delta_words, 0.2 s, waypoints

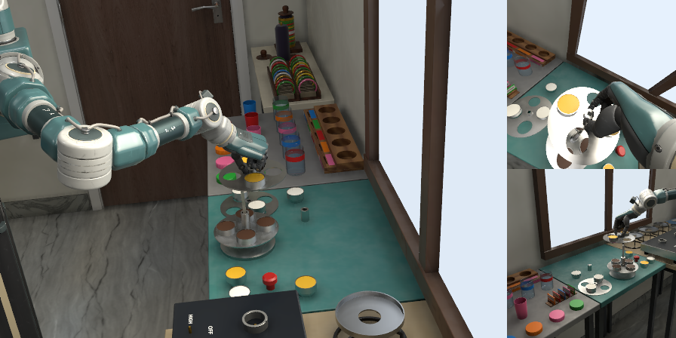R -67 728 1429, -3 95 31, 99 -1 13, 8, tips 15 31 124, 15 62 125, 7 45 62, -10 43 56, -22 42 51. Base. Camera 1745, -4 46 89, 100 9 0

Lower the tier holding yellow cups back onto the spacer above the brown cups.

R left 6 down 1 near 1 tipaway 0 close 8t502515496i503485495r500500500l500500500 B500500500
